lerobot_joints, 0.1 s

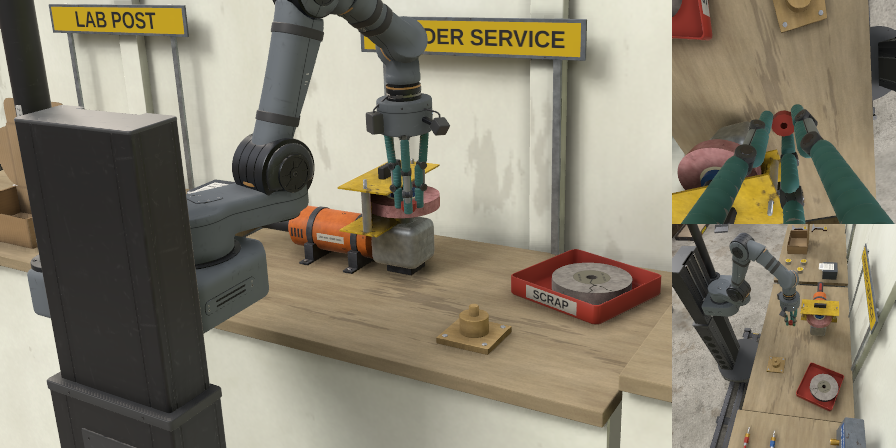R joints 23 -8 12 116 -16 60 -149, 494 -143 209, 1 0 -100, -89 -45 -1, 28. Torso joints 750. Camera -927 -972 753, 77 54 -33, 55 -83 -6
{"j1.pos": 23.3, "j2.pos": -7.8, "j3.pos": 12.0, "j4.pos": 116.1, "j5.pos": -16.2, "j6.pos": 60.2, "j7.pos": -148.5, "grip.pos": 22, "t1.pos": 749.5}

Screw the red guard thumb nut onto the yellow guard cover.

{"j1.pos": 21.7, "j2.pos": -8.6, "j3.pos": 10.1, "j4.pos": 111.3, "j5.pos": -18.8, "j6.pos": 68.4, "j7.pos": -158.2, "grip.pos": 18, "t1.pos": 749.4}
